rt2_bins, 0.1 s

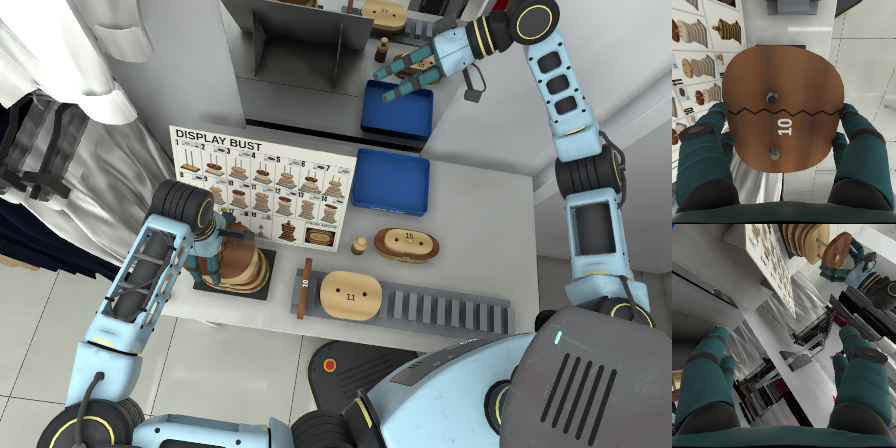R 585 -84 475, 23 74 -64, -52 65 56, 112, tips 19 -66 131, 19 66 131, -19 66 131, -19 -66 131. L 461 314 256, 0 0 -100, -87 48 0, 112, tips 18 64 131, 19 -65 131, -19 -65 131, -19 64 132. Base. Camera 203 226 1006, 28 -20 -94, -35 -93 9

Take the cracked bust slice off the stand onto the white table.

0 128 128 128 128 128 128 0 128 128 128 128 128 128 128 128 128 128 128 128 125 122 139 128 128 128 31 128 128 128 128 128 128 128 128 128 128 128 128 128 128 128
